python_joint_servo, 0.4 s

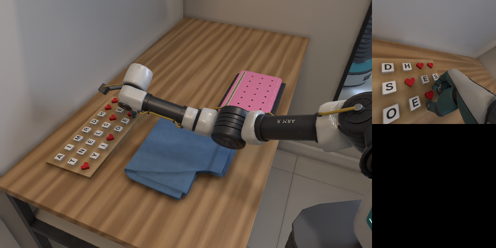R joints 52 37 50 -4 -78 52, 539 -661 27, 0 -1 -100, 25 -97 1, 18, tips 15 24 124, 15 70 125, 6 43 74, -10 40 66, -21 39 60. Torso joints 259. Base. Camera 444 222 710, -9 -75 -65, -99 11 0
arm.servo_j([0.907, 0.648, 0.877, -0.070, -1.354, 0.915])
arm.gripper.move(0.018)
arm.move_thumb(0.015, 0.024, 0.124)
arm.move_index(0.015, 0.070, 0.125)
arm.move_middle(0.006, 0.043, 0.074)
arm.move_ring(-0.010, 0.040, 0.066)
arm.move_little(-0.021, 0.039, 0.060)
torso.move(0.259)
base.move(0.000, 0.000, 0.000)

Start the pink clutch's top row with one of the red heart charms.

arm.servo_j([0.909, 0.647, 0.871, -0.072, -1.349, 0.916])
arm.gripper.move(0.006)
arm.move_thumb(0.015, 0.032, 0.124)
arm.move_index(0.016, 0.060, 0.125)
arm.move_middle(0.006, 0.043, 0.075)
